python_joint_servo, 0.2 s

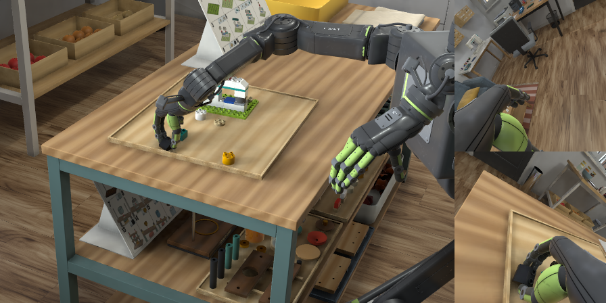R joints 88 34 -102 71 -125 84 -77, 622 -304 26, 0 -1 -100, 50 -86 1, 28, tips 15 24 124, 24 67 125, 6 67 125, -10 40 65, -22 39 59. L joints 15 100 21 124 97 -85 37, 358 355 293, 0 0 -100, -100 0 0, 96, tips 15 12 123, 21 -106 124, 4 -106 125, -13 -107 122, -28 -104 102. Torso joints 321. Base. Camera 817 1325 912, -19 -85 -49, -98 19 4
right.servo_j([1.537, 0.586, -1.780, 1.239, -2.173, 1.464, -1.337])
right.gripper.move(0.028)
right.move_thumb(0.015, 0.024, 0.124)
right.move_index(0.024, 0.067, 0.125)
right.move_middle(0.006, 0.067, 0.125)
right.move_ring(-0.010, 0.040, 0.065)
right.move_little(-0.022, 0.039, 0.059)
left.servo_j([0.270, 1.740, 0.372, 2.166, 1.697, -1.475, 0.654])
left.gripper.move(0.096)
left.move_thumb(0.015, 0.012, 0.123)
left.move_index(0.021, -0.106, 0.124)
left.move_middle(0.004, -0.106, 0.125)
left.move_ring(-0.013, -0.107, 0.122)
left.move_little(-0.028, -0.104, 0.102)
torso.move(0.321)
base.move(0.000, 0.000, 0.000)

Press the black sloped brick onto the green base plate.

right.servo_j([1.538, 0.586, -1.780, 1.239, -2.173, 1.465, -1.338])
right.gripper.move(0.011)
right.move_thumb(0.018, 0.055, 0.113)
right.move_index(0.022, 0.052, 0.121)
right.move_middle(0.005, 0.054, 0.119)
right.move_ring(-0.010, 0.040, 0.063)
right.move_little(-0.021, 0.039, 0.057)
